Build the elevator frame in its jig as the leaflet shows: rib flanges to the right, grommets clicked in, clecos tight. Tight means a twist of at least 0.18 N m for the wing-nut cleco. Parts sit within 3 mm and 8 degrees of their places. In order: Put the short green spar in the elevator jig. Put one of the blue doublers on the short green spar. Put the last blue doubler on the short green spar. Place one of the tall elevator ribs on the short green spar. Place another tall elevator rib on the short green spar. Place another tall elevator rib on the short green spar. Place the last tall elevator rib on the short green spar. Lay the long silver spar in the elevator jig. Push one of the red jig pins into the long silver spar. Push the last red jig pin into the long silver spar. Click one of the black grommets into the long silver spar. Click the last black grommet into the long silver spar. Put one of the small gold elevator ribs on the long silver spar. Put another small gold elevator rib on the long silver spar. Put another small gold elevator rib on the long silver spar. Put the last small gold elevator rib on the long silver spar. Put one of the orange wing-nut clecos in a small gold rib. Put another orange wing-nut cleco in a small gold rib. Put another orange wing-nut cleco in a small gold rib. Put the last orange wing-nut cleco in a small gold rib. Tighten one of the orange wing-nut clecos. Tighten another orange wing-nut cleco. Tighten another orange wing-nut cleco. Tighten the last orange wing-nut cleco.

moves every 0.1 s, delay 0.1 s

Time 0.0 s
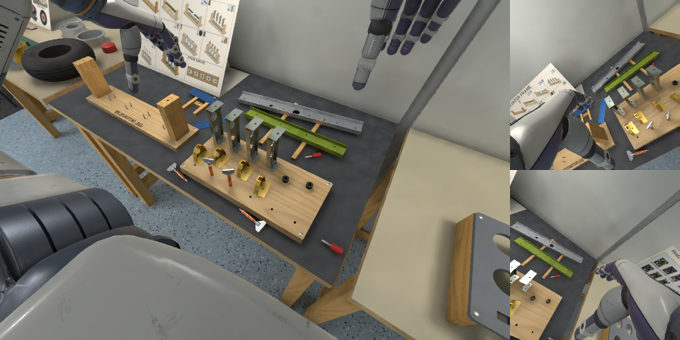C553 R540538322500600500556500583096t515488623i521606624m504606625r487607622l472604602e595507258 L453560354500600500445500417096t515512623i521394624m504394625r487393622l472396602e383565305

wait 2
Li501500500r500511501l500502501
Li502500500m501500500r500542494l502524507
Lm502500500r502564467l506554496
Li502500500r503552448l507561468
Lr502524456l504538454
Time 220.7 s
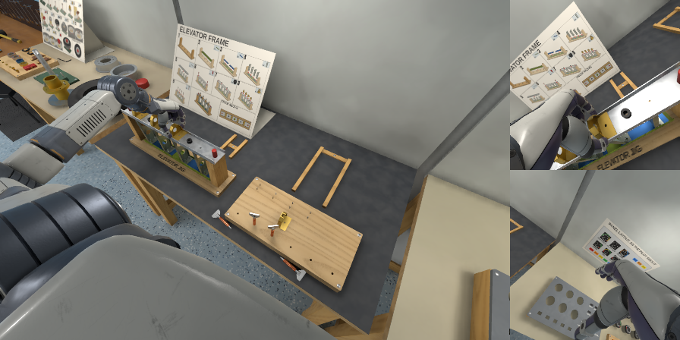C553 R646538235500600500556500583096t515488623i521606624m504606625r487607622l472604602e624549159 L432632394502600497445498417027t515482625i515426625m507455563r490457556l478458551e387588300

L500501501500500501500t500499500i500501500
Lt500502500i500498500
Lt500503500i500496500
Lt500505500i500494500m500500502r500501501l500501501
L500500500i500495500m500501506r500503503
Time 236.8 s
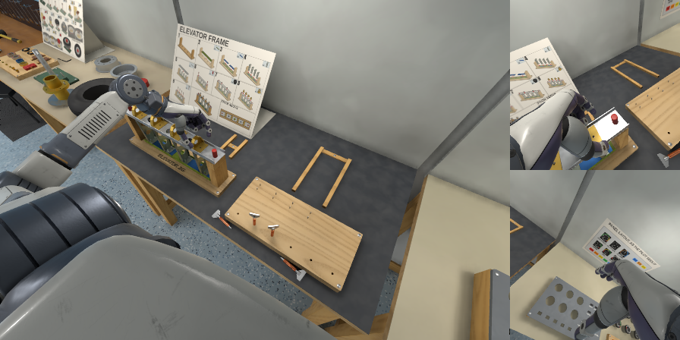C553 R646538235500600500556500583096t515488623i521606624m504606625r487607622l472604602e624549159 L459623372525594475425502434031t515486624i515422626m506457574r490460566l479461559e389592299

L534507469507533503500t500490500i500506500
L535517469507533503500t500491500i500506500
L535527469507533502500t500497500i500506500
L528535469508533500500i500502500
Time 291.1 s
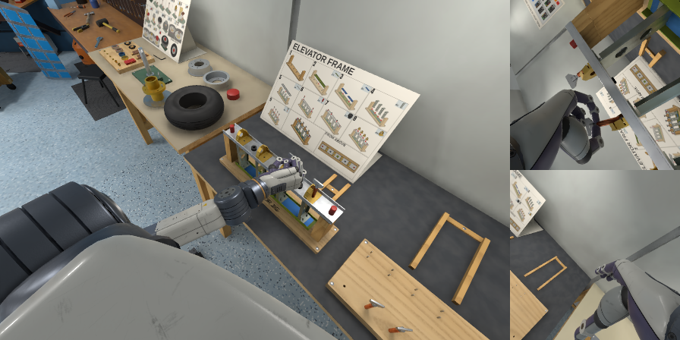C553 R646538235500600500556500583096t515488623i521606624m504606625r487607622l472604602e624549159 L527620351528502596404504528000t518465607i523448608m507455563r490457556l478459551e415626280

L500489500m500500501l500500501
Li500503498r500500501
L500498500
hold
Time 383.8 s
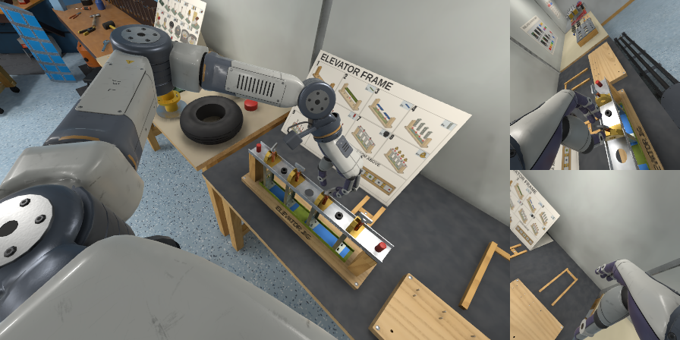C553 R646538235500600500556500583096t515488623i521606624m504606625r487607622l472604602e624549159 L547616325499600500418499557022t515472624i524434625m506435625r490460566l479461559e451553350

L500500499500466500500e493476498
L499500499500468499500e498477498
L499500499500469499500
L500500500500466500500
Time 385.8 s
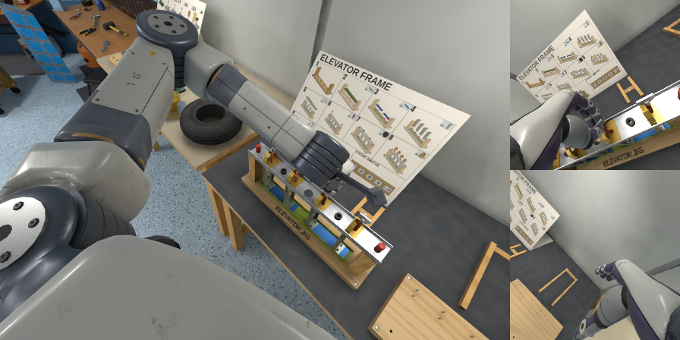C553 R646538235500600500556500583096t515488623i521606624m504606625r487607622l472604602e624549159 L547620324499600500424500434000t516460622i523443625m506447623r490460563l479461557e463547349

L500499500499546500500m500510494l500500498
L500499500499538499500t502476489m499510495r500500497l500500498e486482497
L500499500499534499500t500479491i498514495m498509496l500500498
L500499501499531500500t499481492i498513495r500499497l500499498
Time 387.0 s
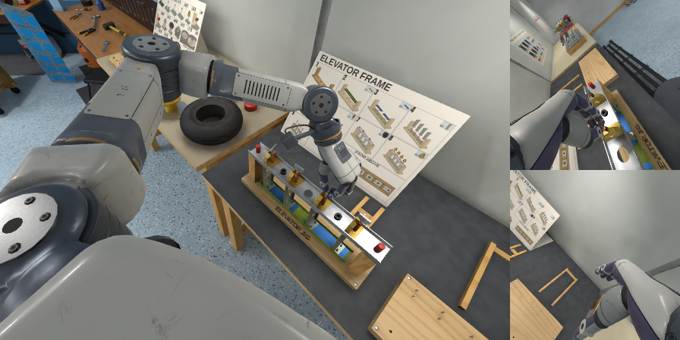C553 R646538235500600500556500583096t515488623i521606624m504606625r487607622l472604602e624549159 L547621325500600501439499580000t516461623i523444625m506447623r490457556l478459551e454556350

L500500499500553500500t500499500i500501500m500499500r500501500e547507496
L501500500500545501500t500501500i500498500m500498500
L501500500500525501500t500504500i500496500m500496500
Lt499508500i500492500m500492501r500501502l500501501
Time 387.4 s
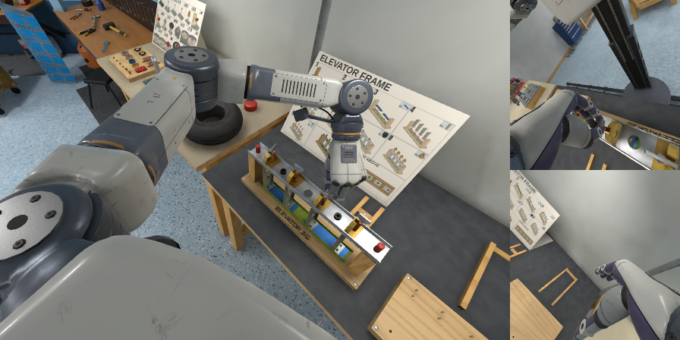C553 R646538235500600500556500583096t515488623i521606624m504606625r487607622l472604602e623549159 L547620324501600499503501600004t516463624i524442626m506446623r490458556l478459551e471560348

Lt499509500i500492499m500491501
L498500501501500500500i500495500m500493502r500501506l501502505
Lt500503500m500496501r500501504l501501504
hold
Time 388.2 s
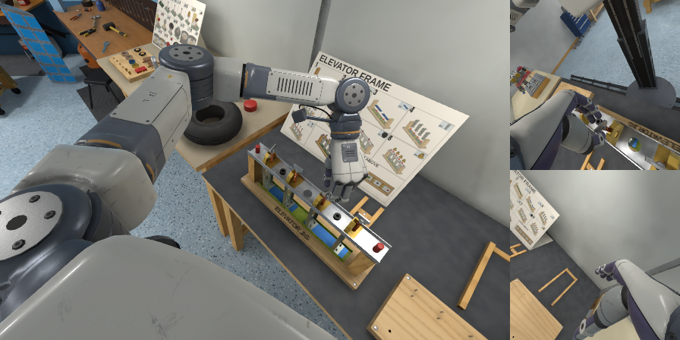C553 R646539235500600500556500583096t515488623i521606624m504606625r487607622l472604602e623549159 L547619325499600501478499597022t515472624i524434625m507435625r490459564l478461557e468560349

Re501501501 L498497500499446499500r500501501e457487501
L500498500500453499500l500500502e469477499
Re501502502 L501501499500458499500l501500501
L502499500500462499500
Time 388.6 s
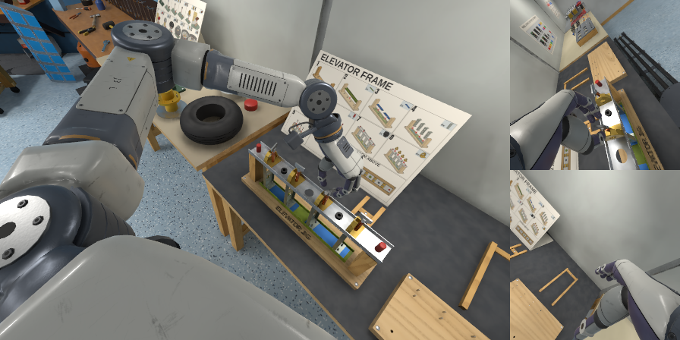C553 R646537235500600500556500583096t515488623i521606624m504606625r487607622l472604602e624548159 L548616325499600500418499557022t515472624i524434625m506434625r490460566l478461559e453550350

L500499499500466500500e493480498
L499500498500468500500e495495499
L499500499500467499500
L500501500500465500500
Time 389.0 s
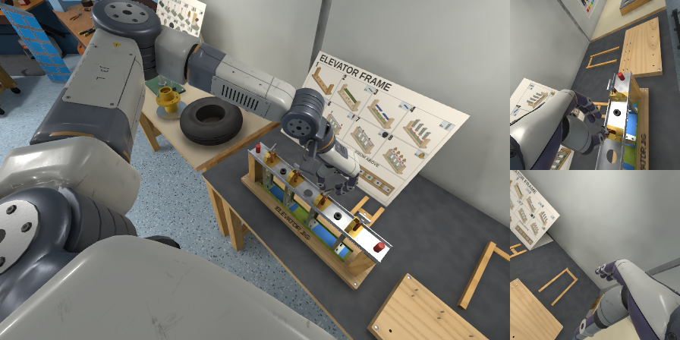C553 R646538235500600500556500583096t515488623i521606624m504606625r487607622l472604602e624549159 L547617325499600500401499510022t515472624i524434625m506434625r490460566l479461559e449543349

L501500501500463500500
L502500501500460499500
L501499500500454499500
L501500500500447500500e542510501
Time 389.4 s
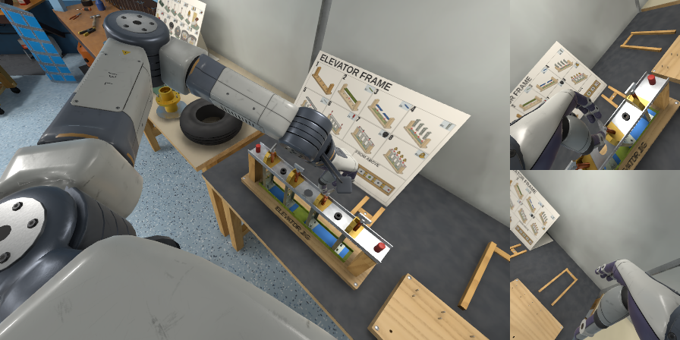C553 R646538235500600500556500583096t515488623i521606624m504606625r487607622l472604602e624549159 L547617325500600499411500455022t515472624i524434625m506434625r490460566l479461559e451547349

L501500500501444501500
L501502500501443502500t500497500i500505500m500504500e559509494
L501508500500444502500e557512490
L500513499500450501500t500497501i500505500m500505500e548515488
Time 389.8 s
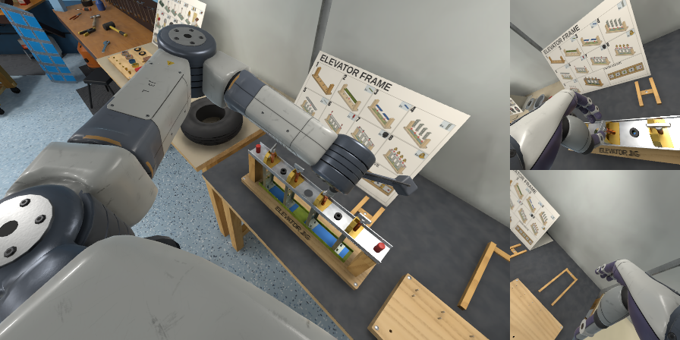C553 R646538235500600500556500583096t515488623i521606624m504606625r487607622l472604602e624549159 L548618325501600499471499404019t515470624i524436626m506436625r490460566l479461559e470552349

L499510499501478501500t500497501i500506500m500505500e524508493
L499504500501511501500t500497500i500505500m500505500e497496500
L498501500500535501500t499495500i500501500m500504500e475488506
L498500500499547501500t500496499i500503499m500501500
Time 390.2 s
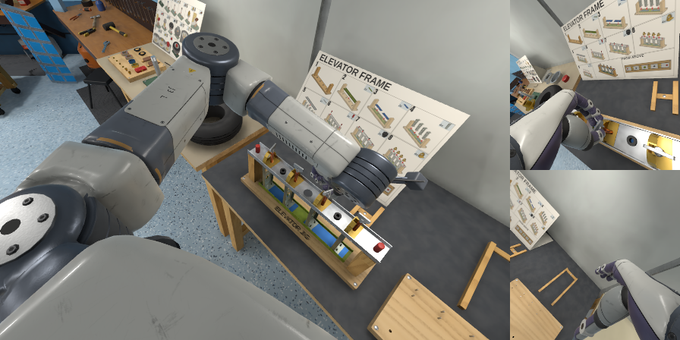C553 R646538235500600500556500583096t515488623i521606624m504606625r487607622l472604602e623549159 L548621325500600500487500401010t516467625i524441626m506442625r490460566l479461559e480555347

L499501499499552500500t501486496i498509497m499505498r500500498l500500499e451488508
L500501499499553499500t502477490i497515494m499509495r500500497l500500497
L500500500500553499500t502475489i497516494m499510494e452488502
L499500500500552500500t502479491i497516494m500508496r500500497l501500497
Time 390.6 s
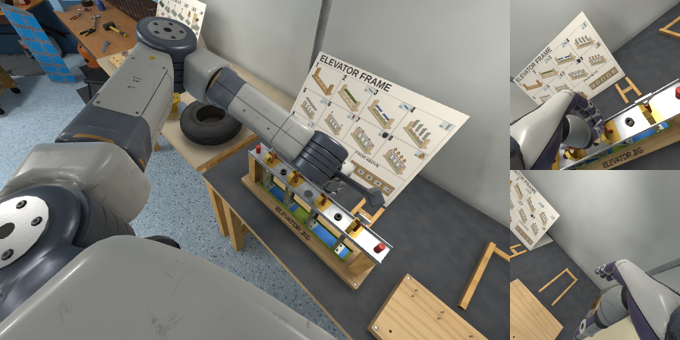C553 R646539235500600500556500583096t515488623i521606624m504606625r487607622l472604602e624549159 L548621324499600499422499437000t516460623i523444625m506447623r490460564l479461558e462550350

L500500500499545500500t502482492i498515494r500500497l501499498
L501500501499538499500l501499498
L500500501499533499500t501485494i498511496m499506497r500500497l500500498
L500500501499531500500t500487496i497508497m499505498l500500498
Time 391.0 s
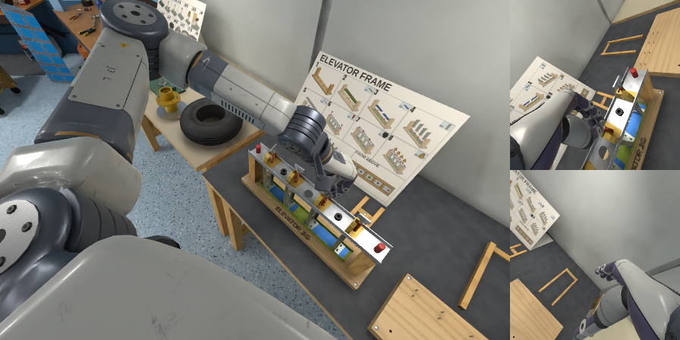C553 R646538235500600500556500583096t515488623i521606624m504606625r487607622l472604602e624549159 L547621324499600500400499495000t516460623i525445625m507447623r491460561l479460555e451544349

L501500501500528500500t500490497i497507498m499504499r500499497l500500498
L501500501500528499500t500495498i499505498m500502499l500499498e498518502
L501500500500529500500t500497499i499504499m500500499e494538504
Re501500500 L500500500499535500500t500498500m501500500r499499499e500549503
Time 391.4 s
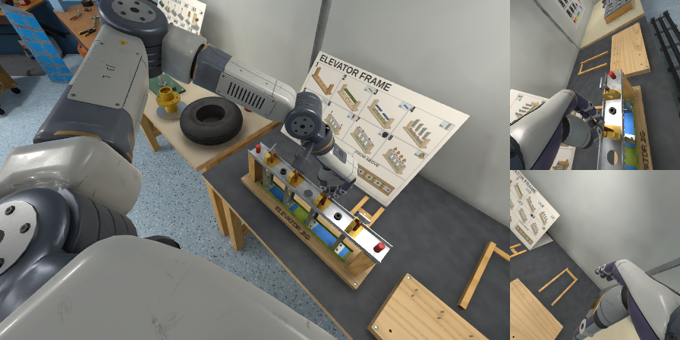C553 R646538235500600500556500583096t515488623i521606624m504606625r487607622l472604602e623549159 L548621325499600500407499536000t516461623i524445626m506447624r491459558l479459552e451542349

L500500501499541500500r499498499
L500501500500546500500t500496499i499505498m500500501
L501501500500550500500i500505498
L501501499500553500500t500498499i500502499r500501500
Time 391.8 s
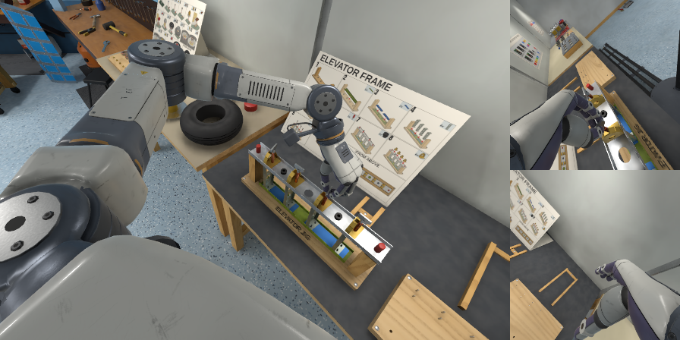C553 R646538235500600500556500583096t515488623i521606624m504606625r487607622l472604602e624549159 L548621325499600500444499583001t516462624i523444626m506447624r490457557l479459552e456558350

L501501500500553500500t500501500i500499500e547503495
L500500500500540500500t500503500i499497500m501498499
L500500500501519501500t499505500i500496500m501495500
L500501500501505501500t499509500i500491499m501490500r500500502l500501502
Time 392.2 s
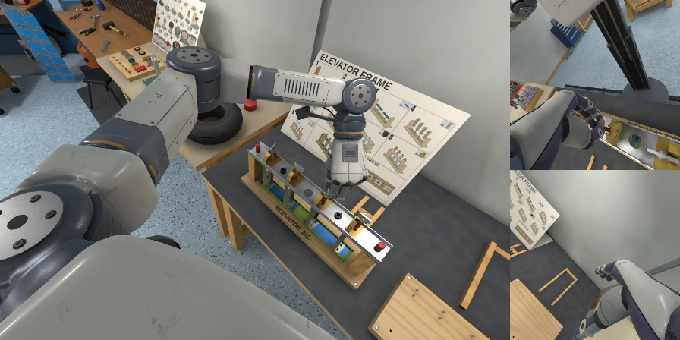C553 R646538235500600500556500583096t515488623i521606624m504606625r487607622l472604602e624549159 L547620324500600499504501600005t517464624i523441626m506446624r490459557l479459552e472560348

Lt499509500m500491501r500500504l501502503
Lt499505500i500495500m499493501r500501503l500501505
Li500499500r500501506l500501503
L500496500501486500500i500501500
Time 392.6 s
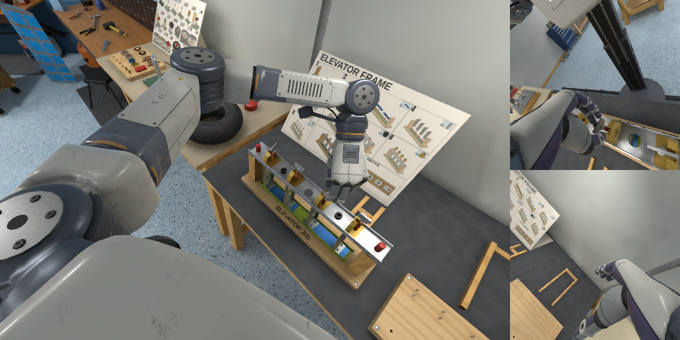C553 R646537235500600500556500583096t515488623i521606624m504606625r487607622l472604602e624549159 L548620325500600500506500600023t515472624i524433625m506436625r490459561l479461556e474560348

L498489501501463500500r500500504l500500502
L497488502501448500500r500500502e450488506
L497493501500443499500l501500502e450486503
L499497500500448499500r500500501l501500502e459482501
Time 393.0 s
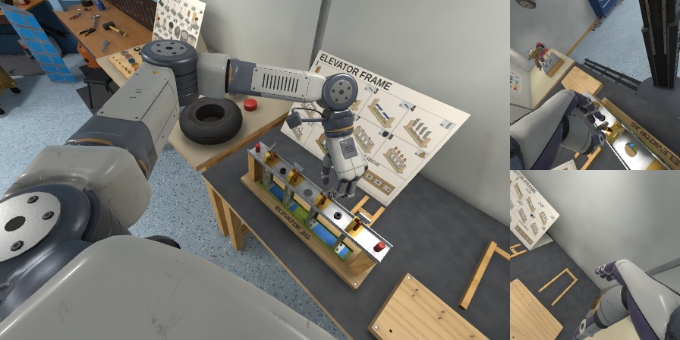C553 R646538235500600500556500583096t515488623i521606624m504606625r487607622l472604602e624549159 L547617325498600501452498588022t515472624i524434625m506435625r490460565l478461558e462558350

L500499499499456499500e472478499
L501500499500460499500
L501500500500463499500
L500500500500466499500e494477498
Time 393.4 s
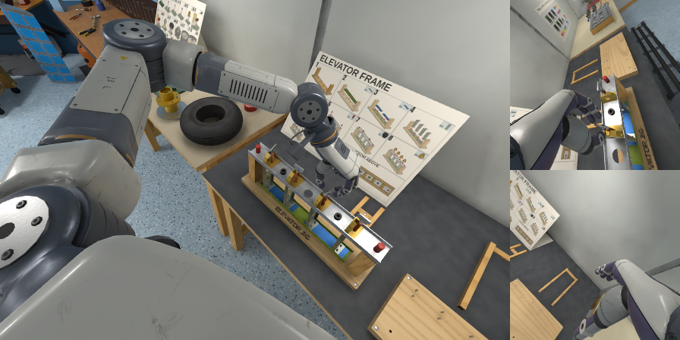C553 R646539235500600500556500583096t515488623i521606624m504606625r487607622l472604602e623549159 L547618325499600501409499541022t515472624i524434625m506435625r490460566l479461559e449550349

L499499500500468500500
L500499499500468500500
L501501499500466500500
L501500500500462500500e509508502
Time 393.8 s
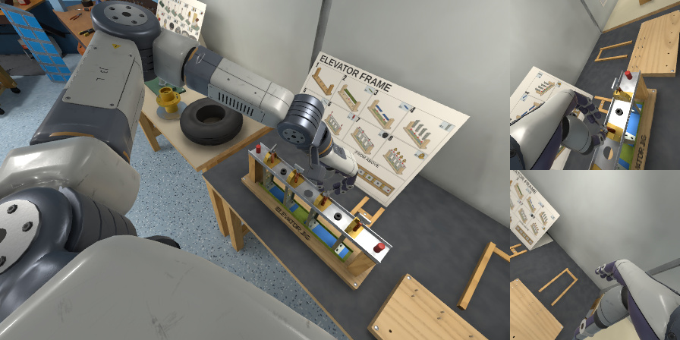C553 R646539235500600500556500583096t515488623i521606624m504606625r487607622l472604602e624549159 L547618325499600500400499494022t515472624i524434625m506435625r490460566l479461560e448544349

L501500501500459500500
L501500501500453500500
L501500500500446500500e546508500
L501500500501442500500
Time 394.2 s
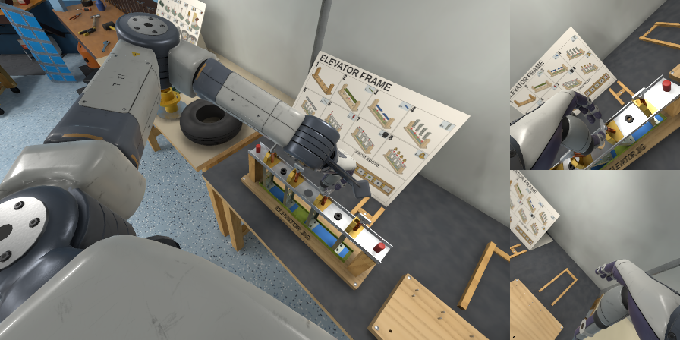C553 R646538235500600500556500583096t515488623i521606624m504606625r487607622l472604602e624549159 L547617325500600499424499435022t515472624i524434625m506435625r490460566l479461560e455548350

L501502500501443500500t500496500i500504500m500504500e557510493
L500509499500443501500e555515491
L500513500500450501500i500505500m500504500e547514488
L500510500500481502500t500497500i500505500m500504500
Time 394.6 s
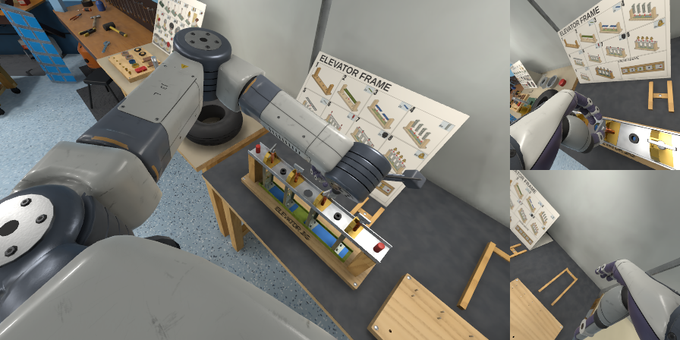C553 R646539235500600500556500583096t515488623i521606624m504606625r487607622l472604602e623549159 L547619325502600499496499400016t515469624i524438625m506438625r490460566l479461560e477553348

L499504500500514501500t500497500i500505500m500504500
L498500500500537500500t500497500i500504500m500504500
L498500500500548500500t500497500i500500499e459484509
L499500499500553501500t500501500i500502499m500499500
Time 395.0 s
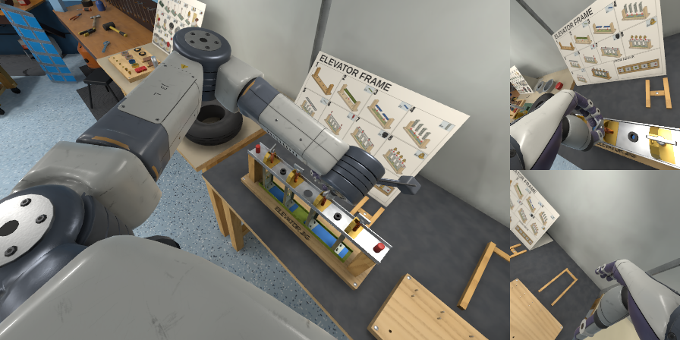C553 R646539235500600500556500583096t515488623i521606624m504606625r487607622l472604602e624549159 L547621325501600499472499404009t515466624i524441626m506443625r490460566l479461560e476553348

L500500499500554501500t501486495i498509497m500505497r500500498l500500499
L500500499500554500500t502473488i497517494m499512493r500500497l500500497e452488502
L499500500499552499500t504464481i496521491m499517491
L499499500499545499500t504470484i496519491r500500497l501499497
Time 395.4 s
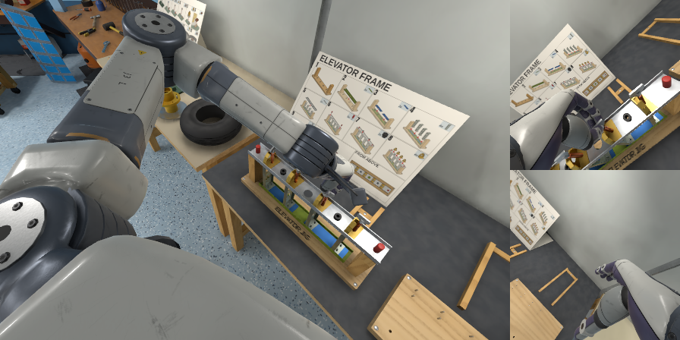C553 R646539235500600500556500583096t515488623i521606624m504606625r487607622l472604602e623549159 L547621325498600500412499452000t516460622i524444625m505448622r490460564l479461558e457547350

L500499500499538499500t504471485m500512494r500500497l501499498e488481497
L501499500499535500500t503474487i498518492m500511494l501499498
L501499501499531500500t503476488m501509495r500500497l500500498
L501499501500528499500t501478489i501517493m502506496l500500498e500500500
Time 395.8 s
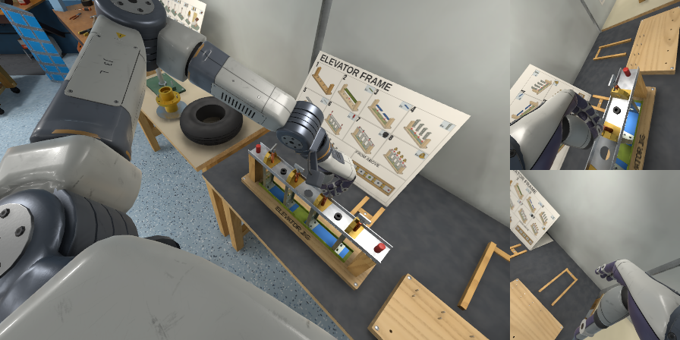C553 R646538235500600500556500583096t515488623i521606624m504606625r487607622l472604602e624549159 L547621325498600500400498506000t517460622i524444625m503450622r490460561l479460555e451539348

L500499500500526499500t499480491i494510496m502506497r500499497l500500498e495521503
L499500500500527500500t498484494i494505498m501504498r500499497l500499498e495536504
L500500500499533500500t497493498i496503499m501501500l500499498e499548504
L500500500499540500500t497495498r499499498
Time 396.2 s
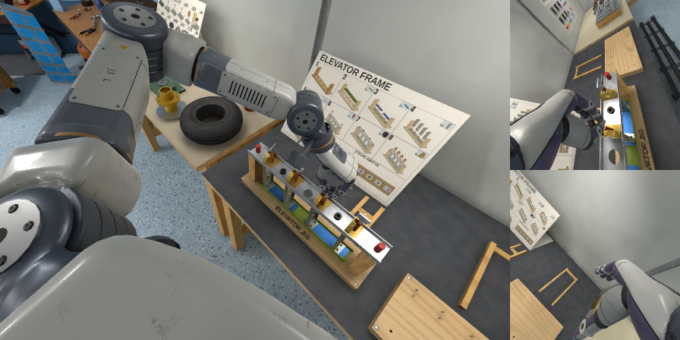C553 R646538235500600500556500583096t515488623i521606624m504606625r487607622l472604602e624549159 L547620325499600501411499545000t517460623i524445625m506448623r490459557l479459552e451545349

L500500501500545500500m500501500l500499499
L501500500500550500500t498492498i499508498m500503499r499499499
L501500499500553500500t499496499i500504499m500502499
L500500499500553500500t501499500i500499500m500500499r501501501l500501500e547506495
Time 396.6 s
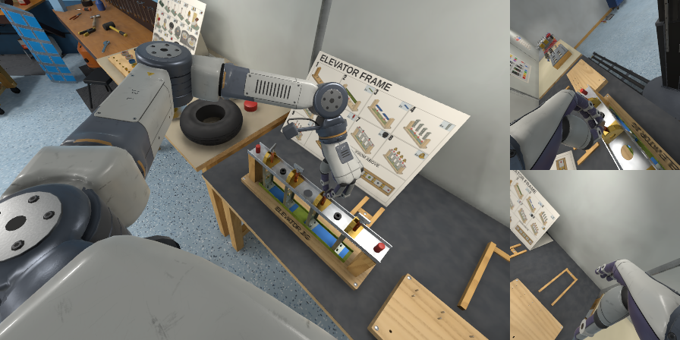C553 R646538235500600500556500583096t515488623i521606624m504606625r487607622l472604602e624549159 L547621325500600500459500591000t515462623i523445625m506448623r490458556l478458551e458559350

L500500500500542500500t501501500i500496500m500497500
L500500500500521500500t500503500i500495500m500495501
L500501501501506501500t499508500i500492500m500490502r500500502l501500501
Lt498510500i500492499m500491501r500501502l501501503
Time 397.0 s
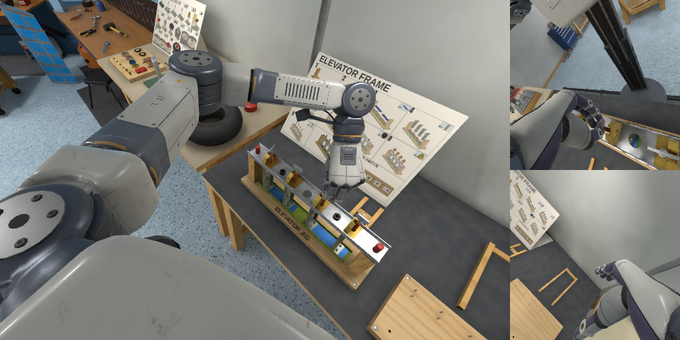C553 R646540235500600500556500583096t515488623i521606624m504606625r487607622l472604602e623549158 L547622325500600500506500600007t516464624i524441625m506444623r491459557l478459551e472562348

Lt499506500i500495500m500493501r499500505
L500500500m500496501r500501504l500501506
L501496499501487500500t500500501
L501490500501465500500r500500502
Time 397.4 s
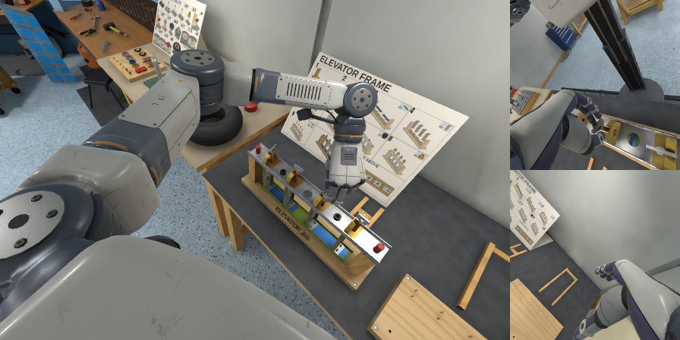C553 R646539235500600500556500583096t515488623i521606624m504606625r487607622l472604602e623549158 L547622325499600500505500600022t515472624i524434625m506436625r490460562l479460556e473562348

L499488501500450499500r500500502l500500502e454490506
L498493500500445499500e451485504
Re500500500 L498497500500453499500r500500502
L500499499499470499500
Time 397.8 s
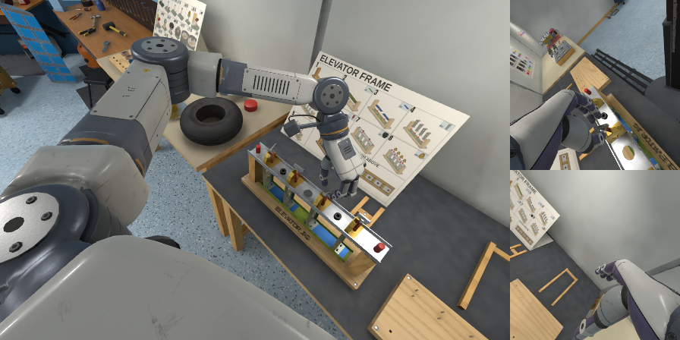C553 R646538235500600500555500583096t515488623i521606624m504606625r487607622l472604602e624549159 L547617325499600501439498579022t515472625i524434625m506435625r490460564l478461559e458557350

L502500499499482499500r500500502
L502501499500487500500
L501500501500487500500e493492500
L499500501500487500500
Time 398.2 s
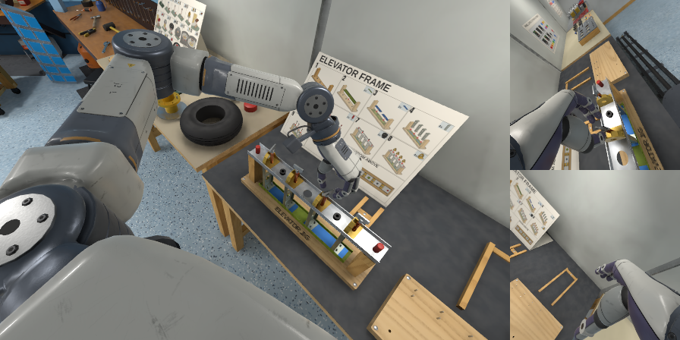C553 R646539235500600500556500583096t515488623i521606624m504606625r487607622l472604602e623550158 L547618325499600500419499559022t515472625i524434625m506435625r490460566l478461559e450554350

L498500501500487500500
L499500500500488500500
L500500500501487500500e498489499
L501501500501481500500
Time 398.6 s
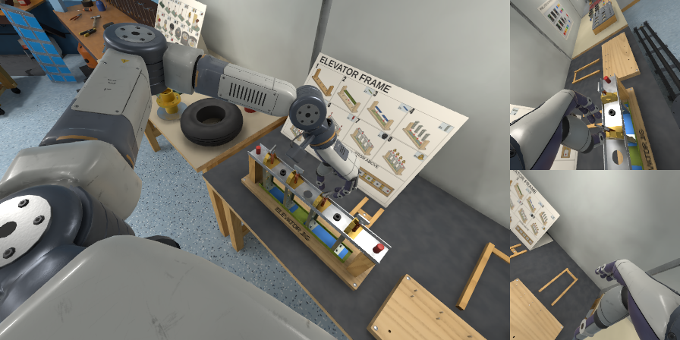C553 R646540235500600500556500583096t515488623i521606624m504606625r487607622l472604602e623550158 L547619325499600500410499543022t515472625i524434625m506435625r490460566l478461559e449552350

L501500500500474500500e500479498
L499499499500470500500
L499499499500467500500
L500500499500464500500
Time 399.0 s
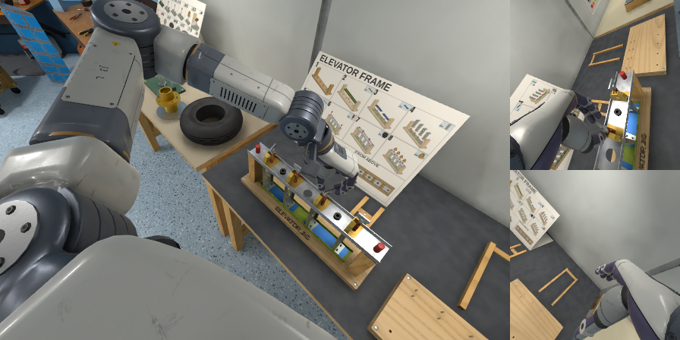C553 R646539235500600500556500583096t515488623i521606624m504606625r487607622l472604602e623549159 L547618325499600500400499506022t515472625i524434625m506435625r490460566l478461559e448543349

L501500500500462500500
L501500501500457500500
L501500501500451500500
L501500500500445500500e546510500
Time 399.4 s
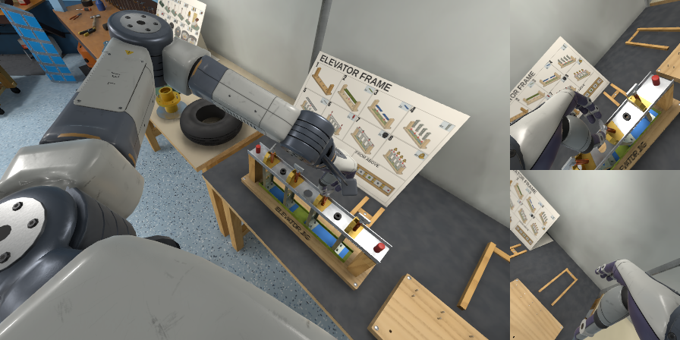C553 R646539235500600500556500583096t515488623i521606624m504606625r487607622l472604602e624549159 L547618325499600499414498449022t515472625i524434625m506435625r490460566l478460559e452547349

L501500499501444500500
L501504499501444500500t500494500i500505500m500505500e556513493
L500511500500444501500e554515489
L500513500500459502500t500494500i500505500m500505500e541504490
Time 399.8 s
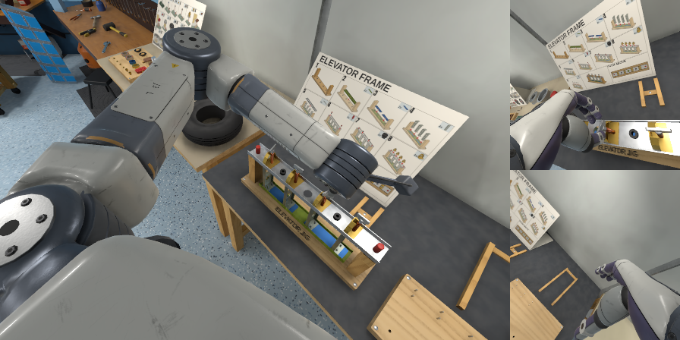C553 R646539235500600500556500583096t515488623i521606624m504606625r487607622l472604602e623549158 L547619325502600499479499402017t515469625i524437626m506437625r490460566l478461559e472553349

L500508499501492502500t500494500i500505500m500505500e514494496
L499502500501522501500t500498500m500502500e488488503
L498500500499541500500t501491497i499504498m500503498r500499499l501500500
L498500500499549500500t501484494i498508497m500506497r500500497l501500498
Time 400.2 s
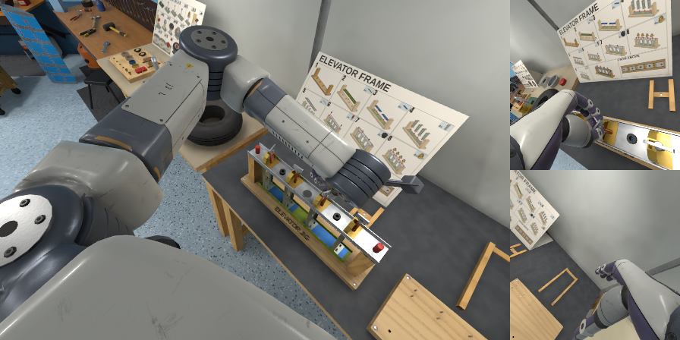C553 R646539235500600500556500583096t515488623i521606624m504606625r487607622l472604602e623549158 L547622325500600500480500402008t516464625i524440626m506442625r490460566l478460559e479552347

L499500500500552500500t501481492i498509496m500507496
L500500500500553500500t501481491i498512495m499507496r500500497l501500497
L500501500500553500500t501480491i498513495m499509496r500500497e456488501
L500500500500550500500t502479490i498513495m499510495l500500498
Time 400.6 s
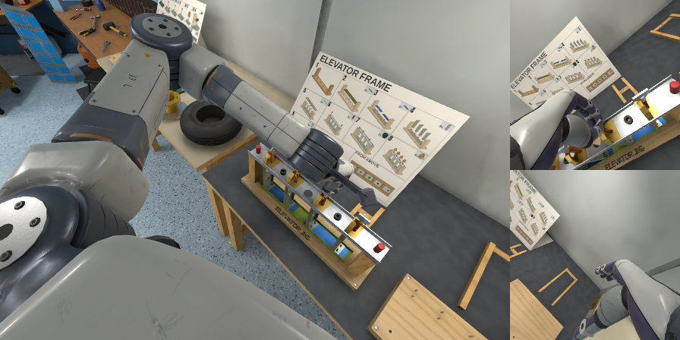C553 R646539235500600500556500583096t515488623i521606624m504606625r487607622l472604602e623549158 L547622325499600500418499443001t516459623i523442625m506445623r491460563l479460556e460549350

L499500500499542500500t503477488i498514494m500511494r500500497l500500498
L500500501499537500500t503476489m500512494l500500498
L500500501499533499500t502478490i499513495r500500497l500499498
L501500501499530499500t501479490m499511494l500499498
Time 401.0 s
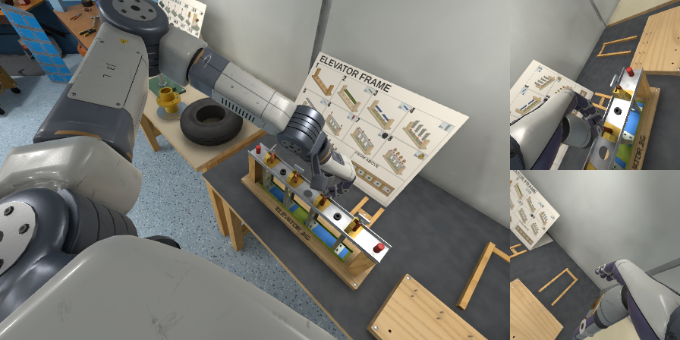C553 R646539235500600500556500583096t515488623i521606624m504606625r487607622l472604602e623549158 L547622325498600501400498501000t517459623i523443624m507445624r491460560l479460554e451542349

L501500501500527500500t500481491i498510496m498511494r499499498l500499498e500504501
L501500501500527500500t500483493i498508497m498510495e497525503
L500500500499530500500t499486495i498506498m499508496l500499499e495542504
Re499499500 L500500500499537500500t500487495i499507498r500499499l500499499e502548503
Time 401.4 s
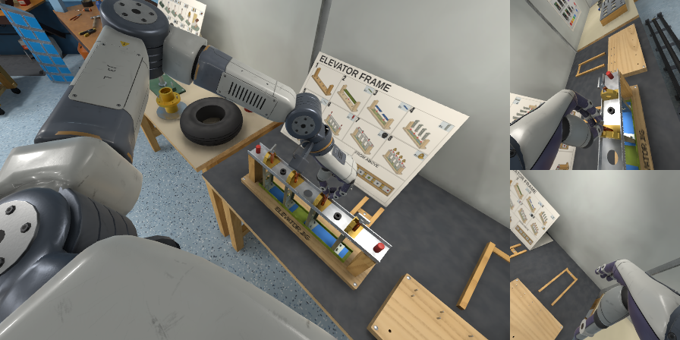C553 R646539235500600500556500583096t515488623i521606624m504606625r487607622l472604602e623549159 L547622325499600501408499540000t516459623i523444624m506445624r490460557l479459552e451543349

L500500501500543500500
L500500500500547500500t499488495r500499499
L501500499500551500500t499491497i499505498m499505497
L501500499500553500500t499497499i500502499m500502499e546508496
